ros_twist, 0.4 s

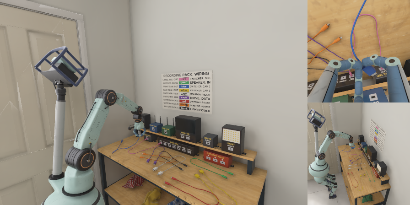R 519 122 131, 15 7 -99, 67 73 15, 4, tips 0 1 132, 14 8 132, -11 6 131. Base. Camera -336 -857 628, 72 67 -15, 68 -73 -5

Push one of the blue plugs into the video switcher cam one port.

twist: {linear: {x: 0.104, y: -0.241, z: -0.111}, angular: {x: 0.05, y: -0.03, z: -0.71}}
gripper: {position: 0.000}
thumb: {thumb_x: 0.000, thumb_y: 0.000, thumb_z: 0.000}
index: {index_x: 0.000, index_y: 0.000, index_z: 0.000}
middle: {middle_x: 0.000, middle_y: 0.000, middle_z: 0.000}
cmd_vel: {linear: {x: 0.000, y: 0.000}, angular: {z: 0.000}}
